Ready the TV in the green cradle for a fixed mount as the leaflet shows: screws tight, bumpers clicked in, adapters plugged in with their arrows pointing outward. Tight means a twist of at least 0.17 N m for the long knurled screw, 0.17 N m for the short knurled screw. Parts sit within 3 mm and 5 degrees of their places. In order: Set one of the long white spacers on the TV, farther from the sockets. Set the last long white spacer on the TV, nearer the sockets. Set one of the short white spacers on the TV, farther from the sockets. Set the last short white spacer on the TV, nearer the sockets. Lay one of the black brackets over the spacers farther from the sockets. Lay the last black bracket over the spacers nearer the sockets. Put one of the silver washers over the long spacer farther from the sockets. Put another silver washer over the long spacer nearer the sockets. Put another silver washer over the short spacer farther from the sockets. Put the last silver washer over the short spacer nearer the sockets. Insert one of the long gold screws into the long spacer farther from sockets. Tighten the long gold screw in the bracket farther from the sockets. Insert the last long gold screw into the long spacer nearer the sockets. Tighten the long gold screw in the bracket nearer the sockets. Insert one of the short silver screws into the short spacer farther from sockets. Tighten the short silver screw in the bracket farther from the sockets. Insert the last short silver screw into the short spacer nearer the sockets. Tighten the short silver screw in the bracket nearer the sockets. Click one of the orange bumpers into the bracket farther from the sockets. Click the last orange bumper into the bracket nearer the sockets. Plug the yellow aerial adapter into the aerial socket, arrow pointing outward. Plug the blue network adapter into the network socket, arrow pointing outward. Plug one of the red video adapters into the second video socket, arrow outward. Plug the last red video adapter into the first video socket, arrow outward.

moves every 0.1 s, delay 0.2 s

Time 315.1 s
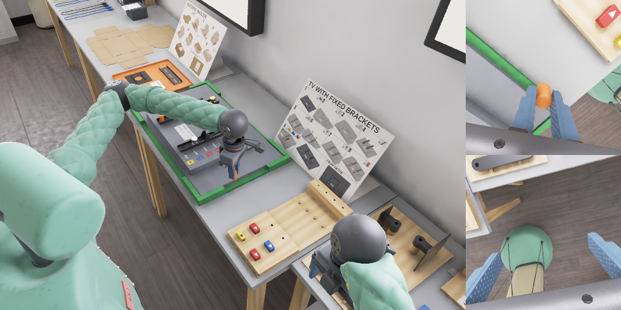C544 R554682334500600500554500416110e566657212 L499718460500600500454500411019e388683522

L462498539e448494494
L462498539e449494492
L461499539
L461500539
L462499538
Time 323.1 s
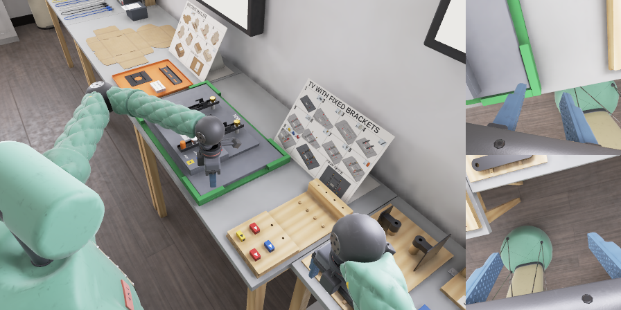C544 R554682334500600500554500416110e567657212 L486722450500600501515501401044e385686521

L526499454500485499500
L526503454500484499500e562509487
L525509456500483500500e558510485
L520520465500487500500
L513533476
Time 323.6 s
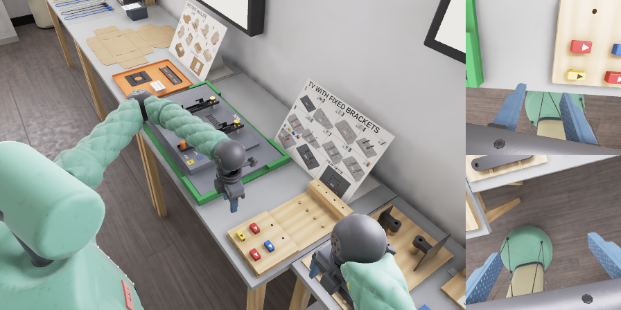C544 R554682334500600500554500416110e566657212 L503723422500600501546501411044e426692515

L506535487499498499500
L501528495
L499516500
hold
hold
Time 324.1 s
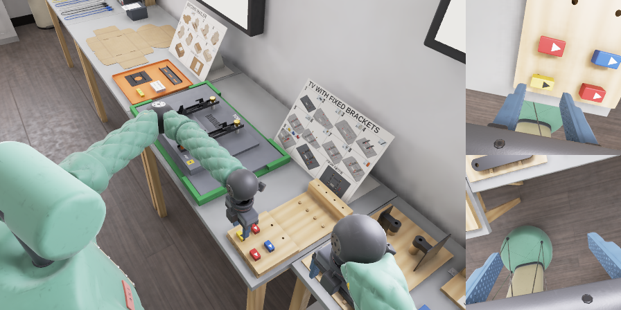C544 R554682334500600500554500416110e567657213 L508738413500600500554500416044e432701511

hold
hold
hold
L498499501
L498499502
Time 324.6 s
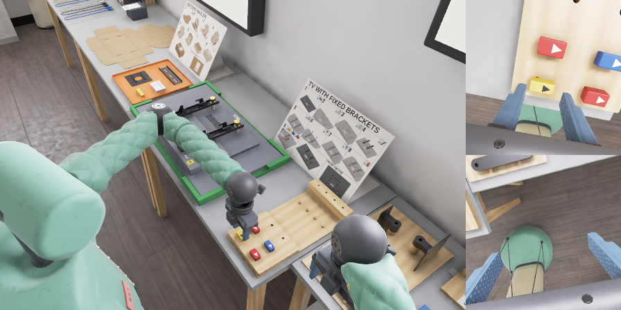C544 R554682334500600500554500416110e566657212 L508739413500600500554500416044e432702511

L498499502
hold
hold
L499507500
L500514500
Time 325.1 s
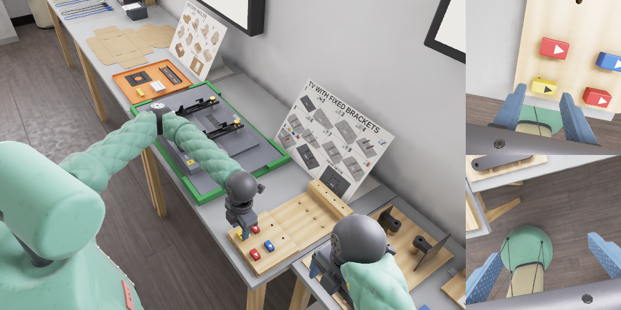C544 R554682334500600500554500416110e566657212 L508739413500600500554500416044e431702511

L500516500
L499513500
L498508500
hold
hold
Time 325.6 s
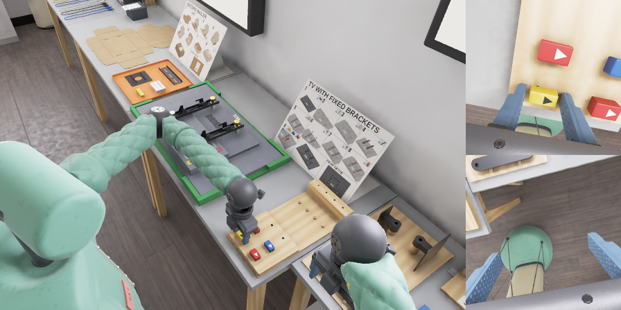C544 R554682334500600500554500416110e567657212 L508747413500600500554500416044e430706511

L499498500500500500479
hold
hold
hold
hold
hold
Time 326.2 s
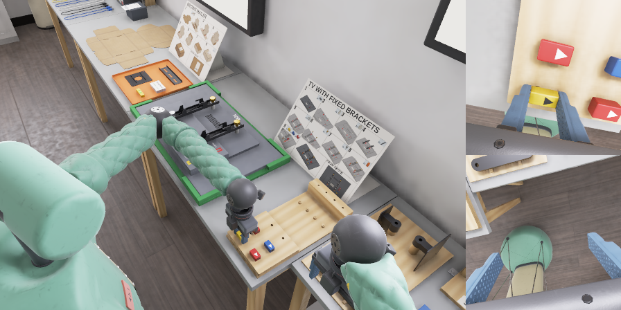C544 R554682334500600500554500416110e566657212 L508747413500600500554500416033e430706511

L499487501
L498473501e505485502
L495460506
L491455513
L483464526
L475476538
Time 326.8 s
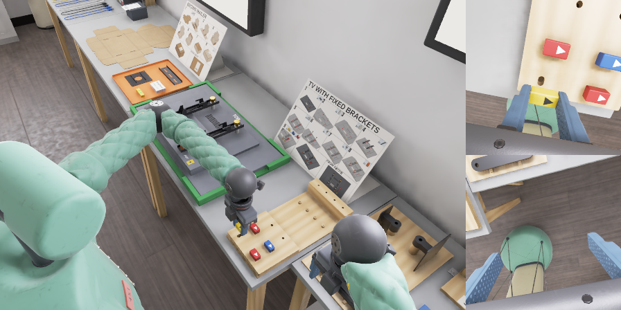C544 R554682334500600500554500416110e566657212 L507734415500600500554500416033e431700512

L471488545
L470495547
L470499546e438489509
L471499546
L471499546
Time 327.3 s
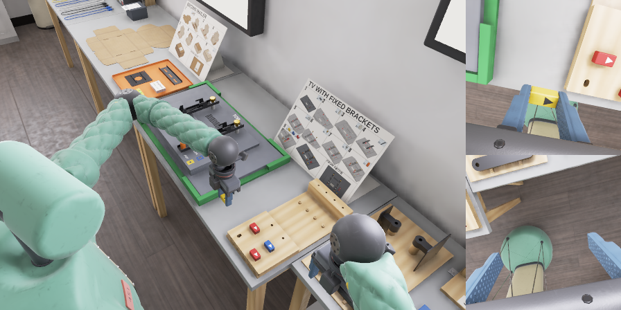C544 R554682334500600500554500416110e566657212 L492726440500600500554500416033e398690520

L471499546
L471499546
L470499547
L471499546
L471498546
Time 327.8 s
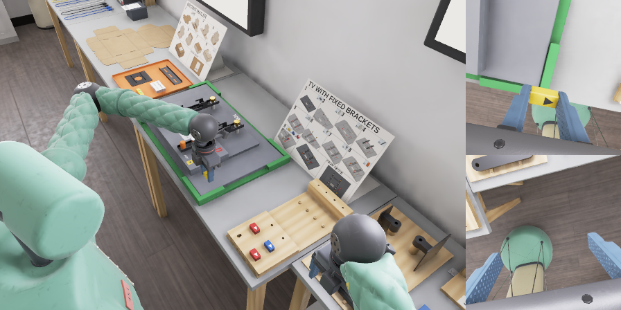C544 R554682334500600500554500416110e566657212 L479726463500600500554500416033e370685520

L472498543
L475500539
L482504530
L489507518
L495505507
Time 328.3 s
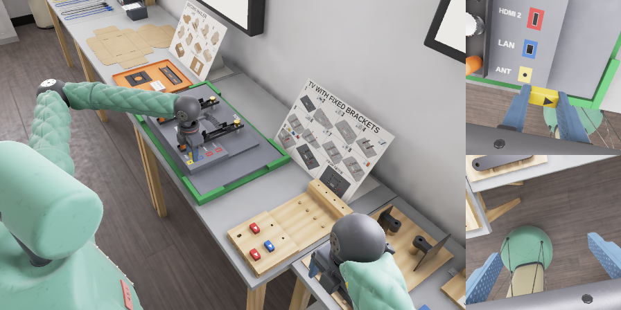C544 R554682334500600500554500416110e566657212 L464726488500600500554500416033e340678513

hold
hold
L499498498500499500500
hold
hold
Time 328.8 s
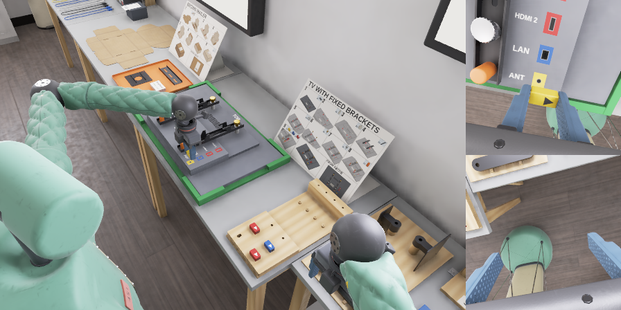C544 R554682334500600500554500416110e567657213 L462728490500600500554500416033e338678513

hold
hold
L501498498
L501498497
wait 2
L500507499
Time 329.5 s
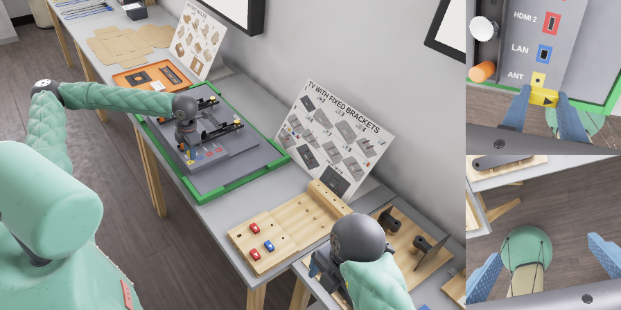C544 R554682334500600500554500416110e567657212 L463728489500600500555500416033e339678513

L500515500
L499515500
L499512500
L499509499
L500506499
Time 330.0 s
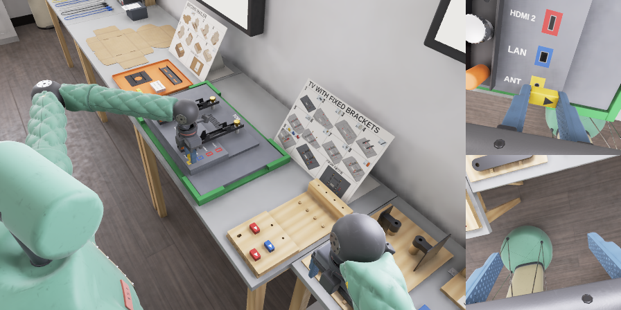C544 R554682334500600500554500416110e567657212 L463733490500600500555500416033e339679513

hold
hold
L500500499500501500500
hold
hold
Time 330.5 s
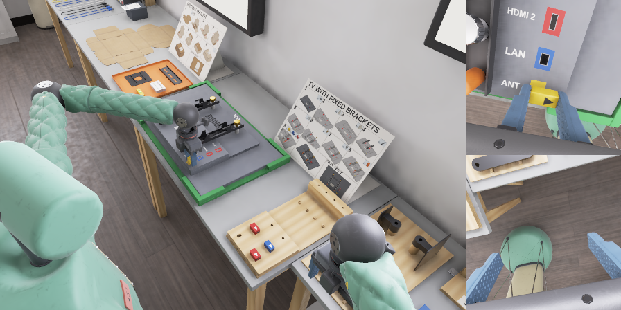C544 R554682334500600500554500416110e567657212 L463736490500600500554500416033e339680513

L500505499
L500509499
L500511499e503499502
L500512499e504499502
L500511499e505505501
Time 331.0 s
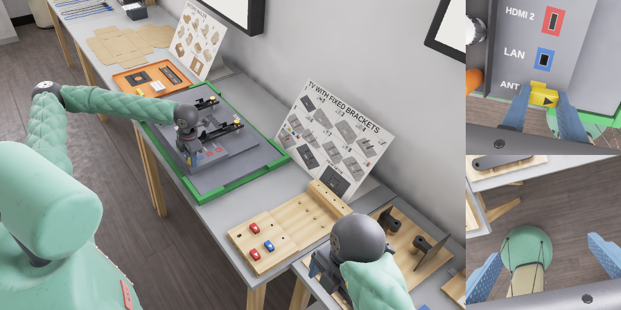C544 R554682334500600500554500416110e567657213 L463738490500600500554500416033e339679513

Le503507501
hold
hold
L500504499
L500499499
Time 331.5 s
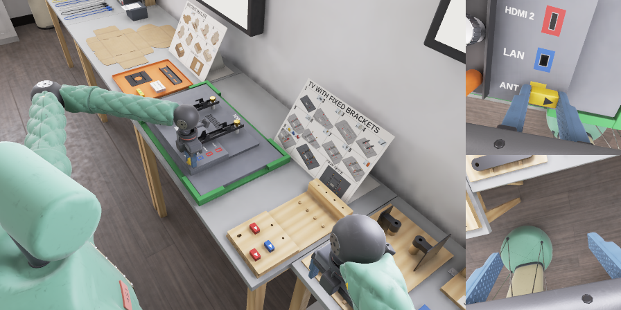C544 R554682334500600500554500416110e567657213 L463738490500600500554500416033e339680513

L500497499
hold
hold
hold
L499498499500500500500
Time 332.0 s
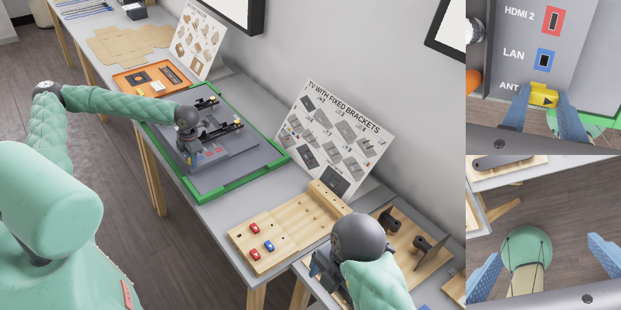C544 R554682334500600500554500416110e567657212 L463738490499600500554500416033e339680513

hold
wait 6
L499498499500500500511
hold
hold
hold
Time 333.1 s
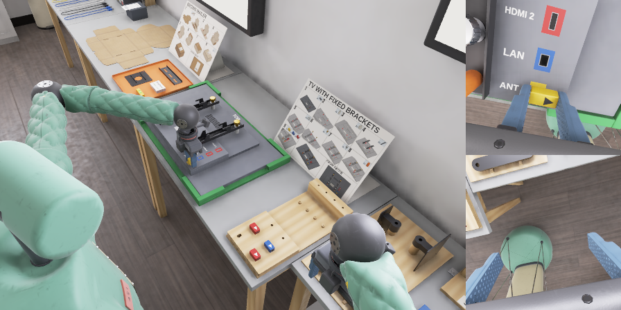C544 R554682334500600500554500416110e567657212 L463738490500600499554500416039e339679513

L500499499
L500492499501500500500
L501480499
L508477489
L519481475
L528489465
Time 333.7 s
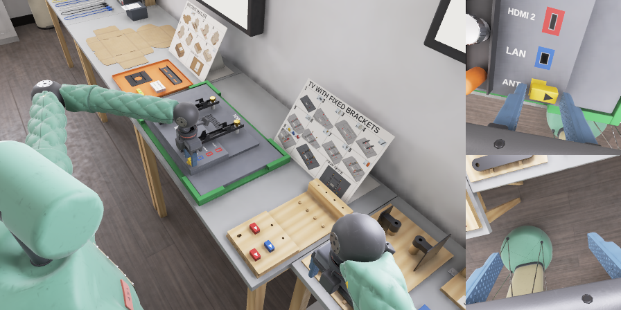C544 R554682334500600500554500416110e567657212 L463732489500600500554500416044e341679514

L531496461
L533499458e556514513
L532499459
L532498458
L531499459
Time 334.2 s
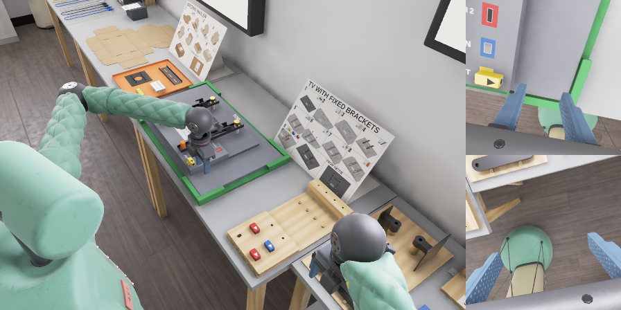C544 R554682334500600500554500416110e567657212 L479729469500600500554501416044e367686520

L533499458
L532499459
L532498459e562511496
L532498460e560507494
L532499459
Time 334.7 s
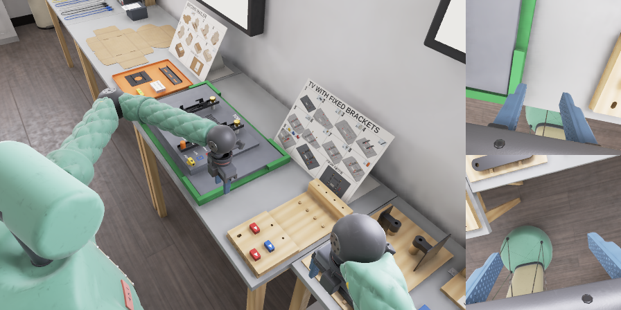C544 R554682334500600500554500416110e566657212 L497729447499600500554501416044e400693520

L532500458
L532499459
L532498459
L531499460e555499481
L531500459e553484482
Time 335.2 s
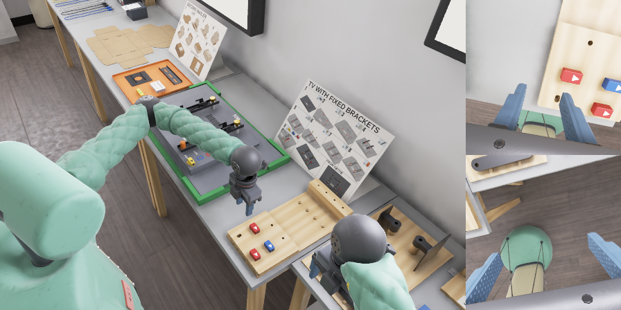C544 R554682334500600500554500416110e566657212 L513729427499600500554501416044e426696514

L528506464e545489482
L523517471e534506482
L514523480
L506521491
L501513499
